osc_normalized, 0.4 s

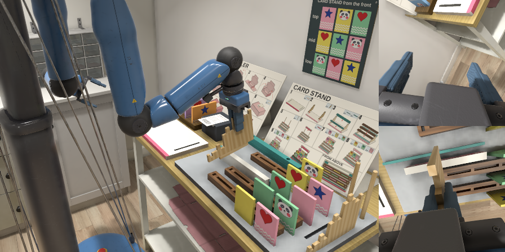R 414 -332 204, 16 -6 -99, -18 -98 3, 12. L 300 412 130, 71 -49 -50, -63 -14 -77, 94. Base. Camera -318 -932 666, 59 67 -44, 75 -66 -1

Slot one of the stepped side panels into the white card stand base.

[0.047, 0.603, -0.065, 0.072, 0.028, 0.001, 0.85, 0.000, 0.000, 0.000, 0.000, 0.000, 0.000, -1.00, 0.000, 0.000, 0.000]
